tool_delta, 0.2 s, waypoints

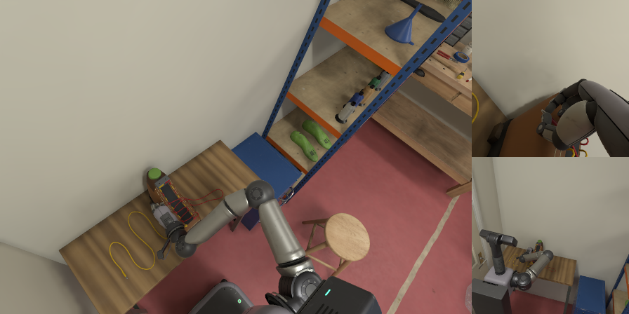R -139 929 312, -32 76 57, -56 -63 53, 0, tips 15 31 90, 16 45 92, 5 37 57, -8 35 51. Base. Camera 1043, 14 84 52, 99 -17 0

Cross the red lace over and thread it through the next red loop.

R523477491513500497500t500503498i500497498m500500500r500500500 B500500500
